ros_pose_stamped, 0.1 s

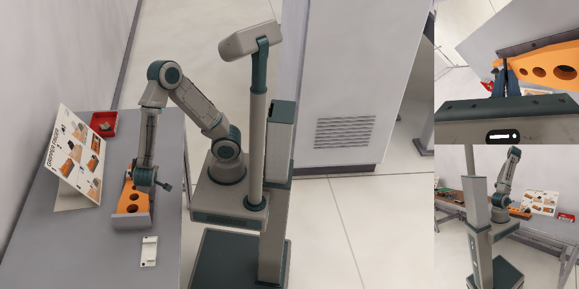R 341 147 167, 23 -63 -74, 20 78 -60, 5. Base. Camera -200 1219 1356, 18 -73 -66, -98 -21 -4
pose: {position: {x: 0.3414, y: 0.1473, z: 0.1673}, orientation: {x: 0.058, y: 0.931, z: -0.329, w: 0.146}}
gripper: {position: 0.0054}
base: {forward: 0.0000, left: 0.0000, turn_left: 0.000}

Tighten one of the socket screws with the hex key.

pose: {position: {x: 0.3565, y: 0.0962, z: 0.1684}, orientation: {x: -0.093, y: 0.886, z: -0.453, w: 0.044}}
gripper: {position: 0.0000}
